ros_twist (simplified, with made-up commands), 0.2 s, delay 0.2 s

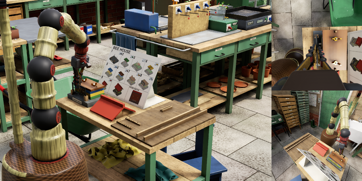R 441 369 115, 0 24 -97, 100 4 1, 4. Base. Camera -760 -1544 952, 60 71 -37, 76 -65 -1

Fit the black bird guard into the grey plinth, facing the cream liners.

twist: {linear: {x: 0.001, y: 0.000, z: -0.021}, angular: {x: 0.00, y: 0.00, z: 0.00}}
gripper: {position: 0.000}
cmd_vel: {linear: {x: 0.000, y: 0.000}, angular: {z: 0.00}}
